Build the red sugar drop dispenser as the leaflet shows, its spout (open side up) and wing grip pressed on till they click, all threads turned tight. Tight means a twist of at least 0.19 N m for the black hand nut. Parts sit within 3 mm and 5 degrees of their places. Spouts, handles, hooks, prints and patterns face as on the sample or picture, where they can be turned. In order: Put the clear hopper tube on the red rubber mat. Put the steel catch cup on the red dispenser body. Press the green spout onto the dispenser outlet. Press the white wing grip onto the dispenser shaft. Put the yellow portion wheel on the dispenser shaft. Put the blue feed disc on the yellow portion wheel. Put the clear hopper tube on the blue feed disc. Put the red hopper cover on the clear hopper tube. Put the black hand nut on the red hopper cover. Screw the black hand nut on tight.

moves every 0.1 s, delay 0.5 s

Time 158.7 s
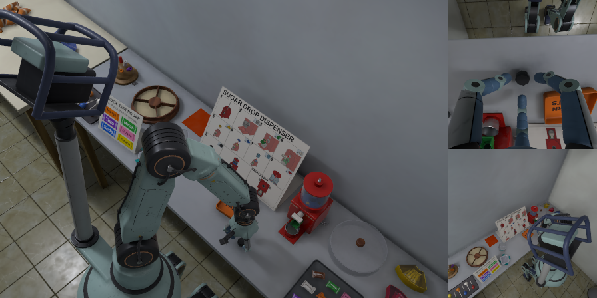C554 R517824389500600500477500597043t500471647i527515647m474515647e469690383

Rt500503500i498499500m503498500
Rt500505497i493496497m507496496
Rt500510495i487493493m513492492
Rt500513493i482490490m518489489
Rm516490491
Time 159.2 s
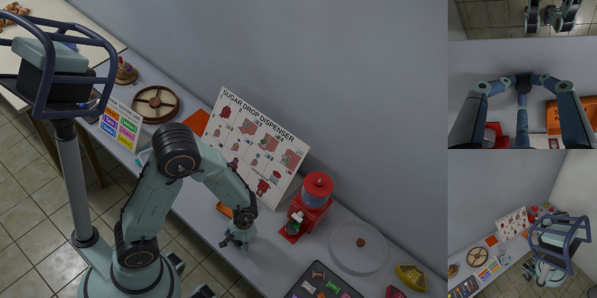C554 R517830389500600500477500597027t500480647i520512647m481511647e474692385

Rm516491491
R500498500m516492491
R500488500i484490492
R501474500500499500500
R504459503500493500500
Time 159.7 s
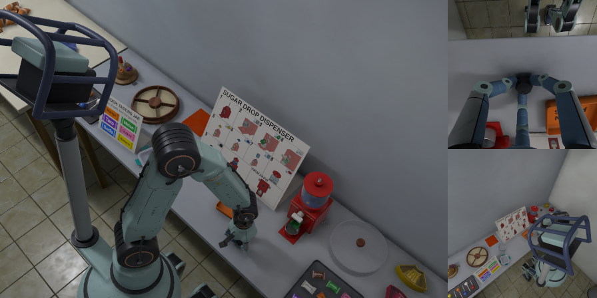C554 R517830389500600500477500597023t500482646i519511646m484509646e474692385

R508449506501487500500
R516446511501482500500
R523447516500479500500
R529450521500476500500
R533454524500474500500
